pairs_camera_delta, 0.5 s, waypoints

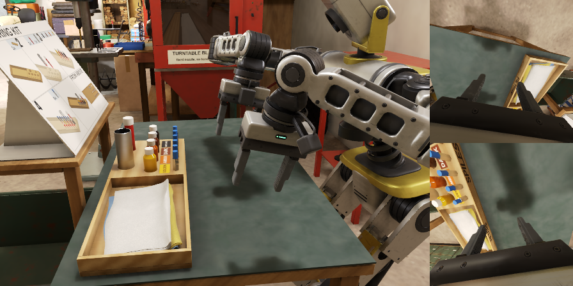R 48 -26 851, -21 94 26, 97 16 19, 68. L 77 67 621, -24 84 49, -97 -16 -19, 68. Base. Camera 453, -1 -93 -37

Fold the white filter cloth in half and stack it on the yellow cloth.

R: position x=+14 y=-5 z=+2 rotation rx=+0.4 ry=+1.0 rz=-1.4 grip=+3 | L: position x=+13 y=-4 z=-2 rotation rx=+0.1 ry=+1.1 rz=-1.6 grip=+3 | base forward=+0 left=+0 turn_left=+0.0
